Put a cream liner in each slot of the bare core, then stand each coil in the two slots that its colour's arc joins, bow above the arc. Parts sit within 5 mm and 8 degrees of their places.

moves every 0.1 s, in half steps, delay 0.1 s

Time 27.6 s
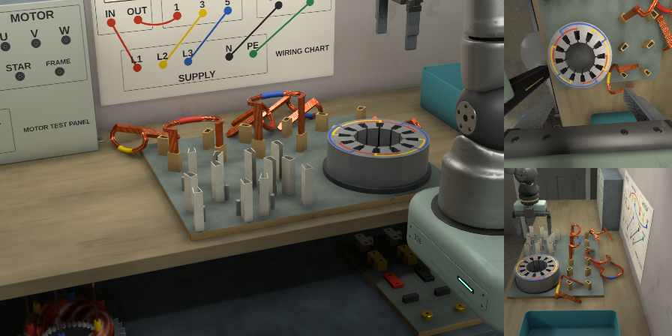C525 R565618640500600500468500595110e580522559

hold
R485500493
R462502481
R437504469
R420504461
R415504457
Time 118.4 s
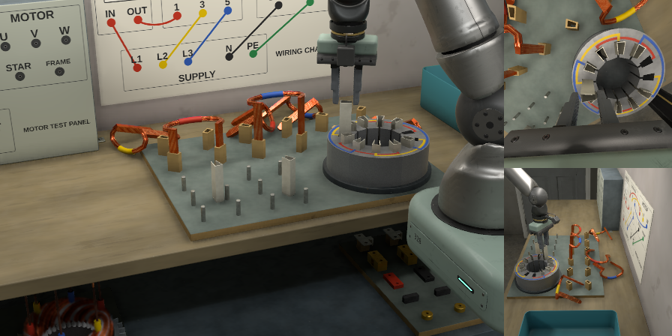C525 R542646635500600500598500481028e546533564

R500498500
R500500500499500502481
hold
R500500500
hold
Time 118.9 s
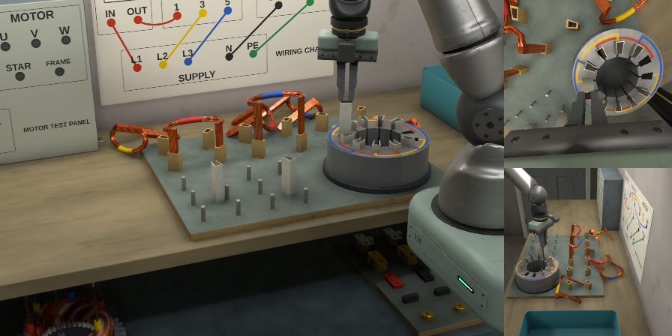C525 R542645635500600500598500481009e547532563

R500506500
R500534500
R500564500
R500572500
R500562500
R500540500
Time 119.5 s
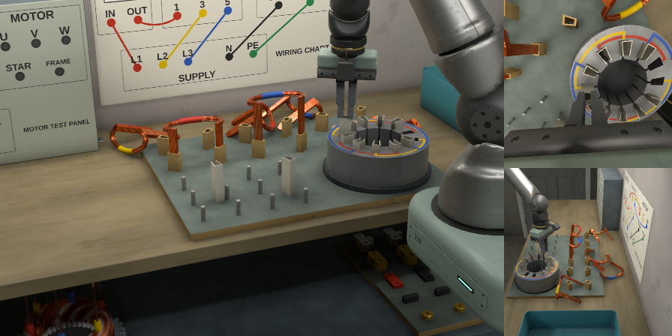C525 R542656635500600500598500481009e543536569

R500516500
R501494498
R497478497501502498523
R481468481500512500500
R460472462500524500500
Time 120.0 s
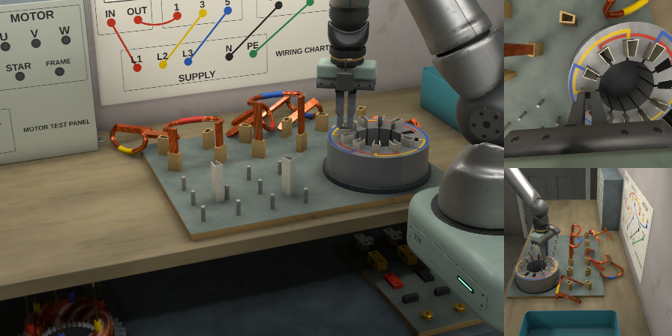C525 R541657635500600500598500480027e542536567

R447488449500530500500
R439498442500532500500
R438504440500532500500
R436508439500532500500
R437514442500532500500
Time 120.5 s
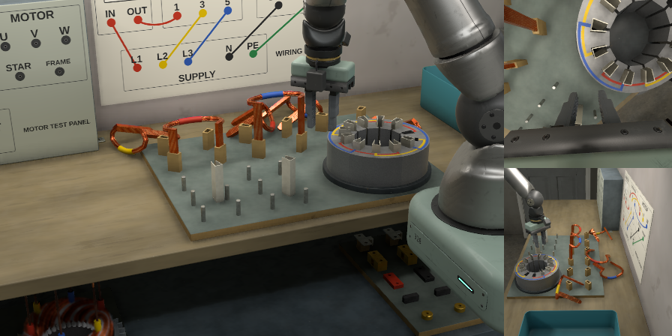C525 R528655621500600500589500455032e539534556

R443518443500530500500e466514455
R452520453500526500500e470516463
R465518465500520500500e478514476
R482510484
R495504496499502502500
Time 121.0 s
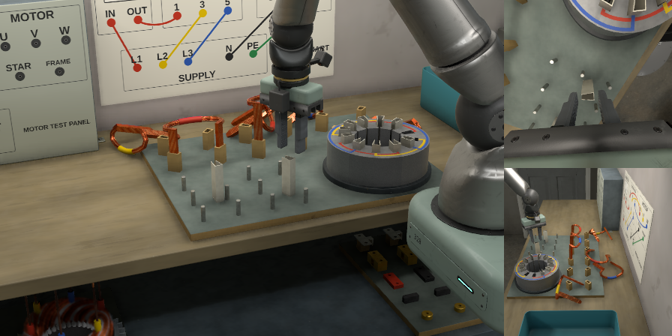C525 R514660608500600500575500434032e531538545

hold
R500500500
hold
R498512499
R498524499
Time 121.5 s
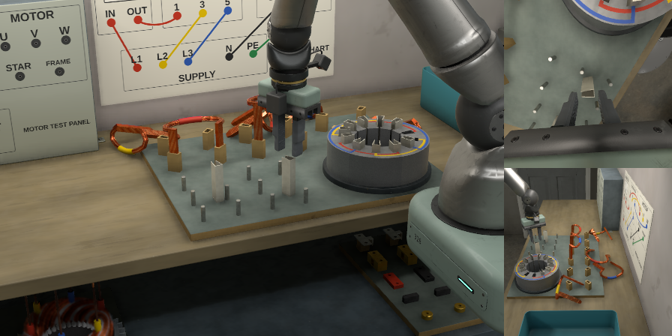C525 R513661607500600500574500433032e531538546

R500528500
R503526499
R500516500
hold
R500500500
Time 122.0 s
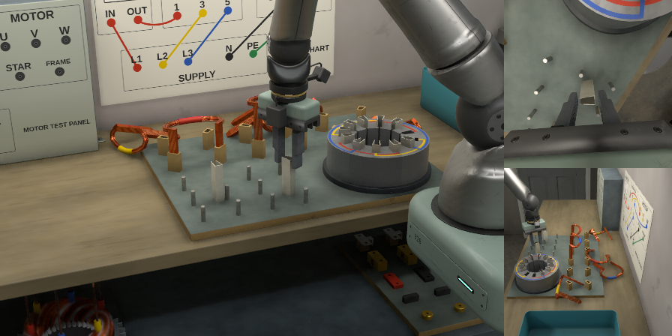C525 R513667607500600500574500433032e528541548

R501500498500500500490
hold
hold
R502500501500500500497
hold
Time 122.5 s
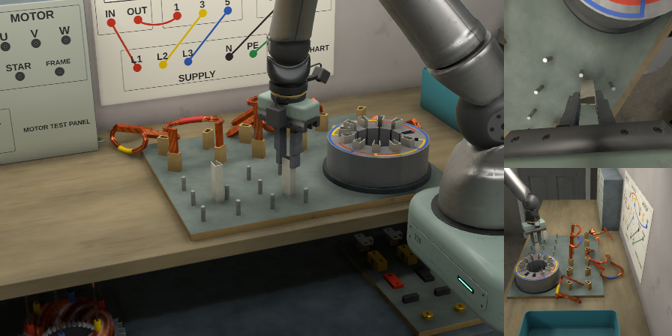C525 R513667607500600500574500433023e528541548

R500500500
R498494499500500500496
R498466499500500500508
R501434503500498500500
R513412506500492500500
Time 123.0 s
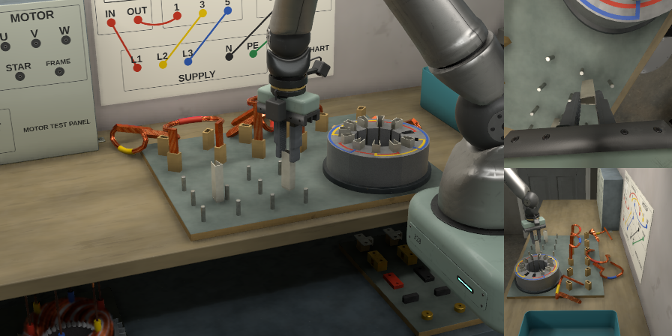C525 R513661607500600500574501433022e530539546

R528406511499484497500
R556422521499478497500
R583448529500476500500
R600474537500476500500
R603490538500476500500
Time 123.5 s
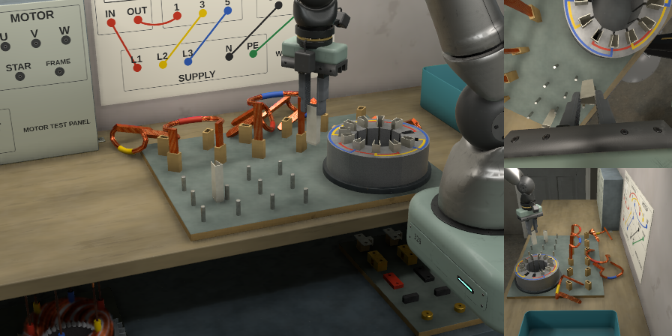C525 R527642612499600500585501447022e549528544

R605498539501476498500
R608500537501476498500
R605500539500476500500
R603502538500476500500
R602504535501478498500
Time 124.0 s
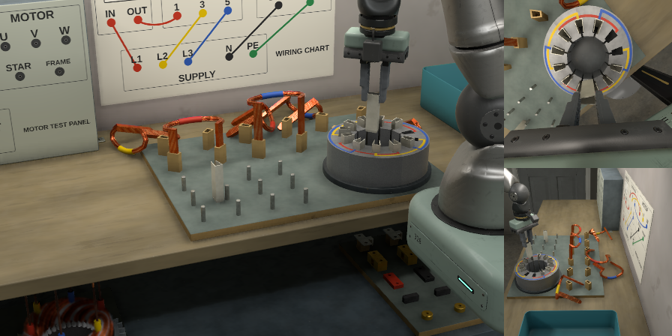C525 R556641623499600500595501468022e560525552

R596508534501478498500
R566524524501484498500
R532540512
R509530505
hold
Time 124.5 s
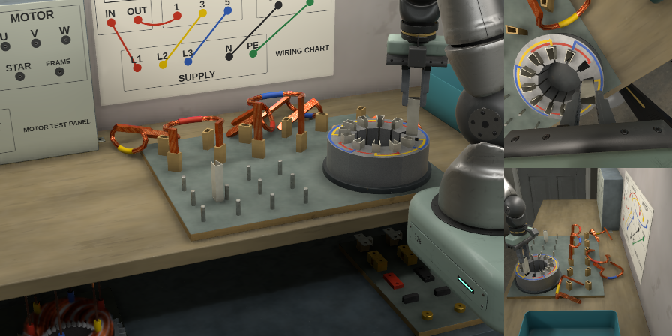C525 R574647629500600500598500481022e561527563

hold
hold
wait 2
R501502498
R501506498
R501510498
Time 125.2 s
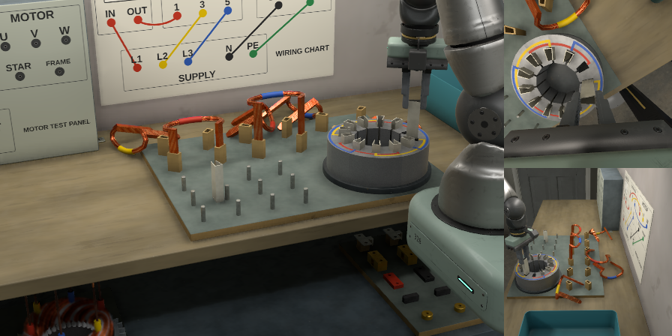C525 R574648629500600500598500481022e560527564

R500514500
R500510500
hold
hold
R502500501500498500510
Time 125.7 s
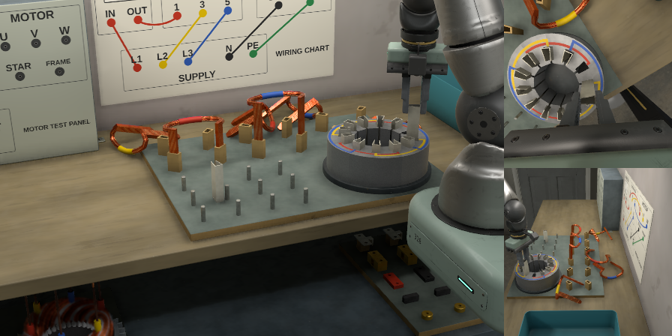C525 R574650629500600500598500481022e559528566

R502500501500498500506
R500496500
R498480499
R500466500
R500476500
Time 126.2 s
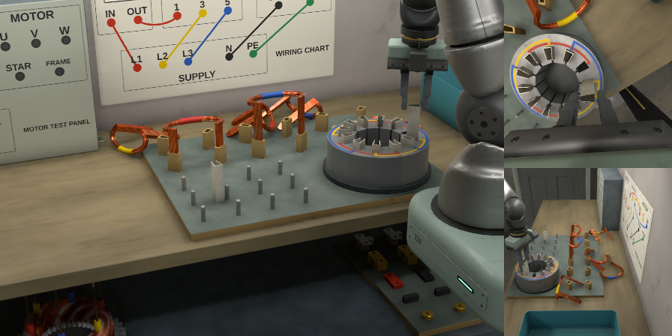C525 R574647629500600500598500482028e560527564

R499494502
hold
hold
R500500500500502500481
hold
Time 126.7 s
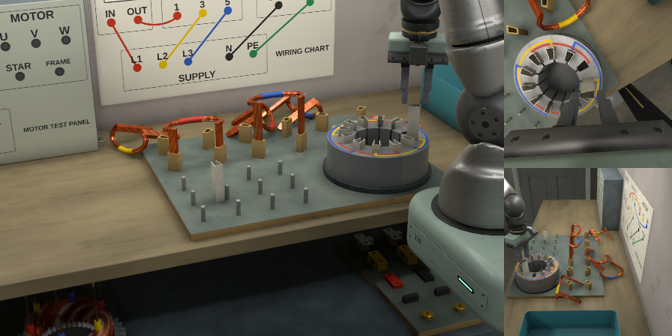C525 R575645629500600500598500482028e562526562

hold
hold
R500506500
R500536500
R500564500
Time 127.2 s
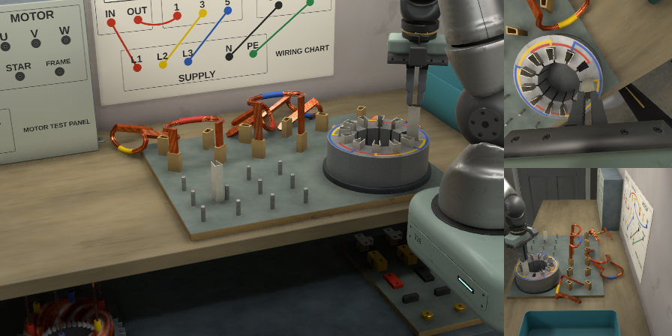C525 R574647629500600500598500481009e561527563

R500572500
R500562500
R501540498
hold
R501492498
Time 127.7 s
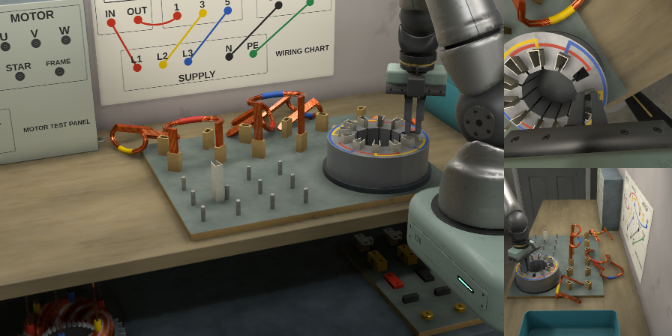C525 R575660629500600500598500481009e555532574

R494478498500500500523
R465468491500510500500e490488461
R432470482500520500500e474490450
R409484475500524500500
R400496471500526500500
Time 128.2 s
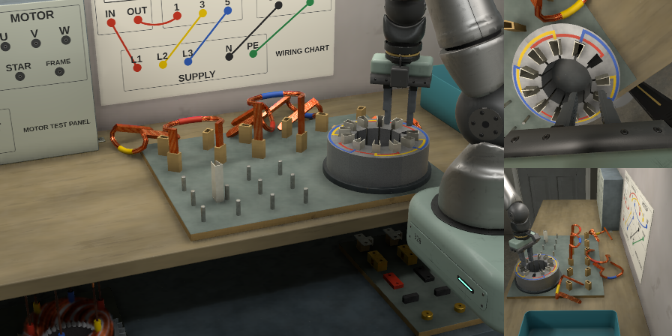C525 R564655626500600500596500472032e553530566

R398502471500528500500
R396502470500528500500
R396502470499526502500
R395502472499526502500
R397502473500528500500
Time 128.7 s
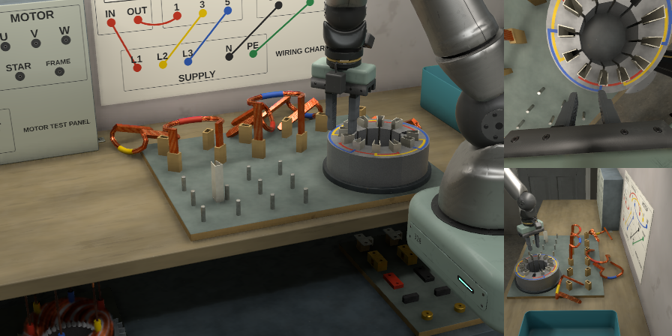C525 R536655618500600500586500448032e542532555

R396502470500526500500
R396502470499526502500
R398502471499528502500
R398502471500528500500e450536459
R395504472500526500500e450540459
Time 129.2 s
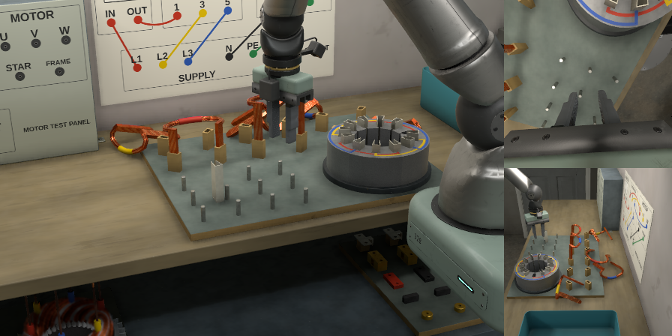C525 R508655610500600500569500428032e529539544

R397510473499526502500e452542465
R402516472499526502500e454542472
R417520477500522500500
R439520482500518500500
R467514491
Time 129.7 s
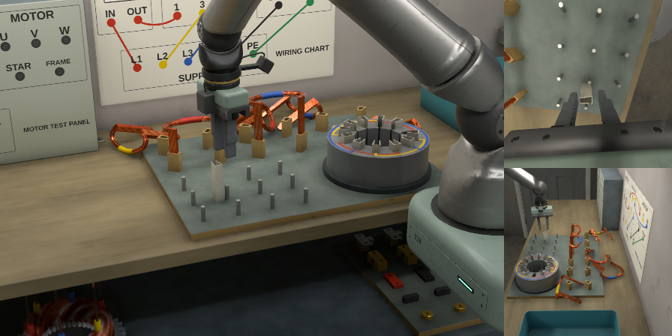C525 R482659603501600500551499414032e516551535

hold
hold
hold
R500512500
R500524500
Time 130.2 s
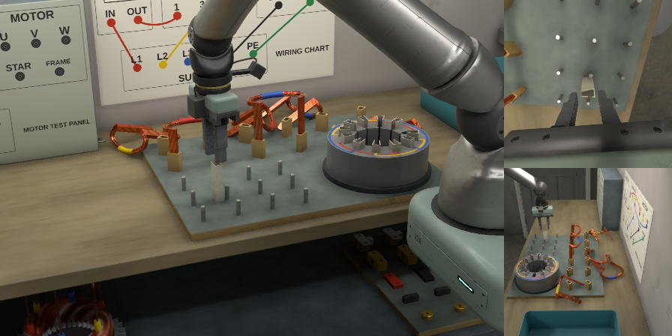C525 R479661602500600500549500413032e514553534

R500530500502502501500
R500526500
R501514498
R500504500
hold
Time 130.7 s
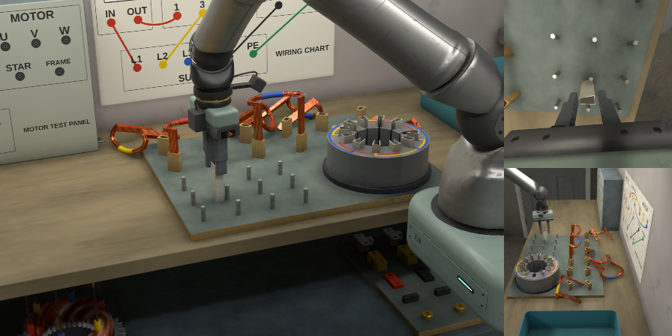C525 R479666602500600500548500412032e512556535

R500500500500500500490
hold
hold
R499500502500500500497
hold
R500500500500500500496
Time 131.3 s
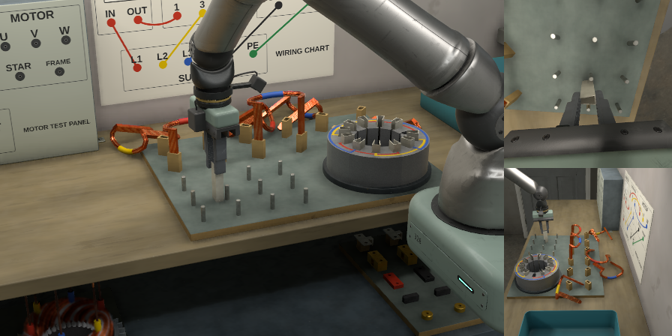C525 R479667602500600500548500412022e512556535

R500494500500500500508
R500468500
R502440501500498500500
R508418501500486500500
R519410506500474500500
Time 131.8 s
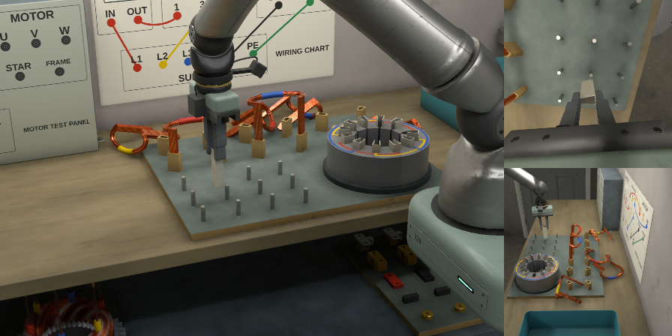C525 R480655602500600501552501415022e517550533

R545422517498468499500
R569444527498464499500
R584468534500464500500
R592486534501464498500
R594496535501462498500e543472529
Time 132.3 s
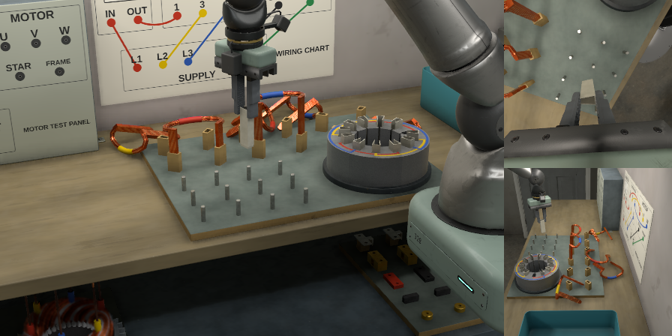C525 R499641609500600500577500436022e532536539

R593500537500462500500
R594500535500464500500
R594500535501464498500
R592500534501462498500
R591500536500462500500
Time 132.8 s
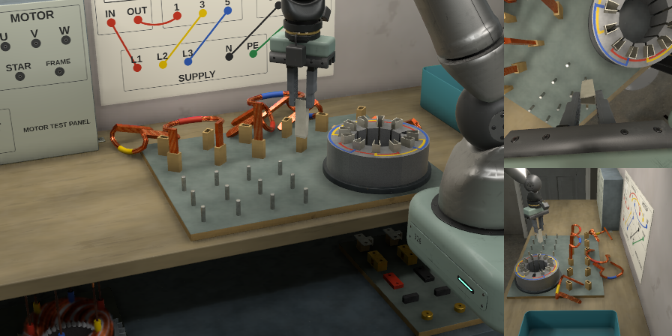C525 R522641618500600500593500464022e543531546

R593500537500464500500
R594500535500464500500
R594500535501462498500
R593500537501462498500
R594500535500464500500
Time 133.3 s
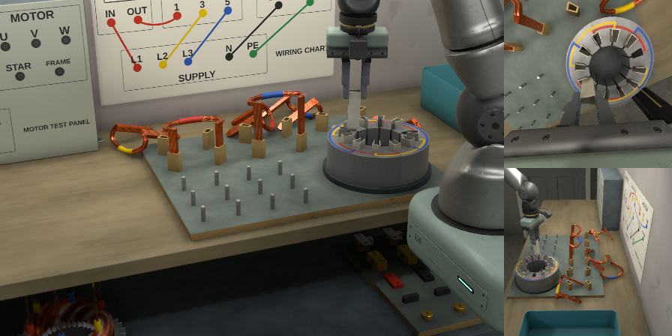C525 R548641628500600500600500499022e554527556

R592500534500464500500
R590502534501464498500
R582508531501466498500
R556526522500478500500
R528538511500490500500
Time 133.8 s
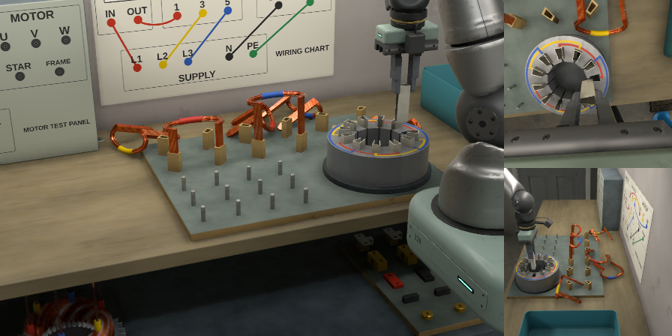C525 R573644637499600500595501531022e561528568

R510528503
hold
hold
R497500501
hold
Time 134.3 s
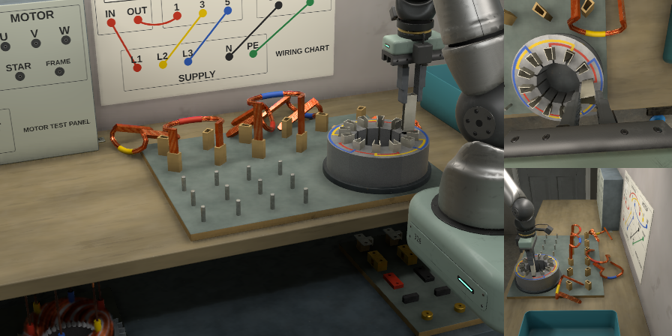C525 R574648638500600500594500533022e560530571

R500502500
R500506500
R500512500
R500514500
R501512498
hold
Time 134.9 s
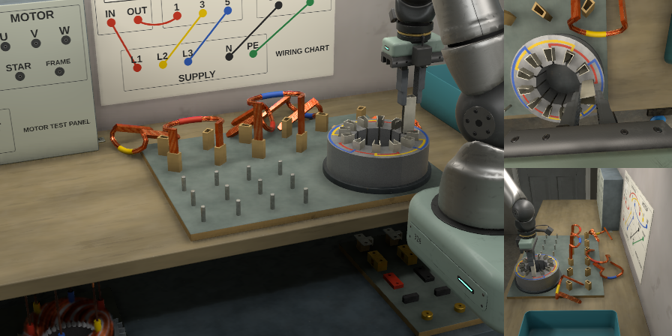C525 R574649638500600500594500533023e559530572

R502510501501500498500
hold
hold
R502500501
R500492500
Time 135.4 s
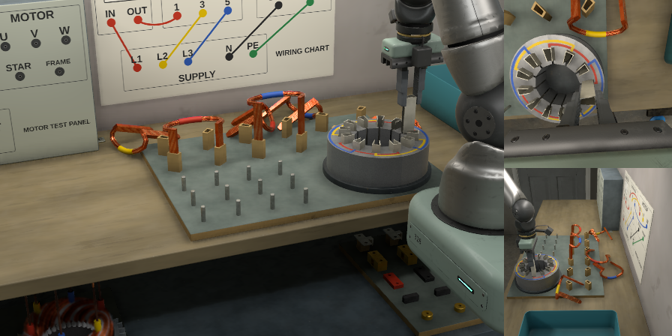C525 R574649638500600500594500533023e559530571

R501490498
hold
hold
hold
R500504500
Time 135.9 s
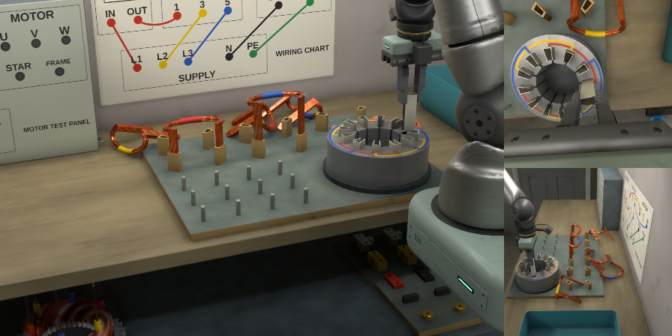C525 R574648638500600500594499533022e560530570

R499506502
R500512500
R500514500
R500510500
hold
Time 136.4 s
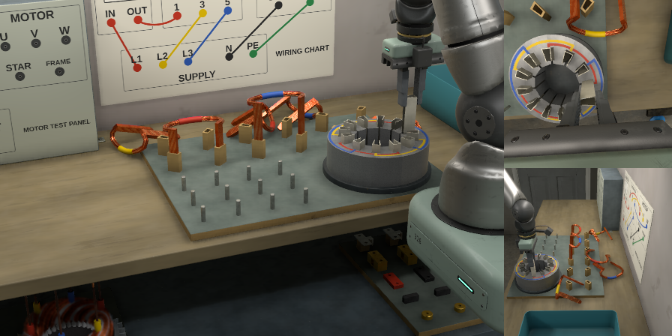C525 R574649638500600500594500533023e559530572

R500510500
hold
R500508500
R500500500
R500492500
R501490498
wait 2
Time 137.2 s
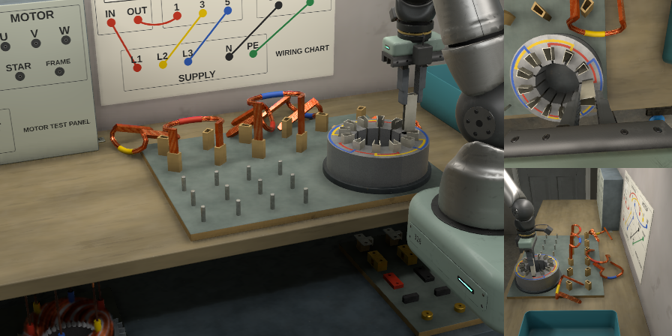C525 R574648637500600500594499533022e560530571

hold
R499502502
R499506502497500501500
R500512500
R500514500
R500510500
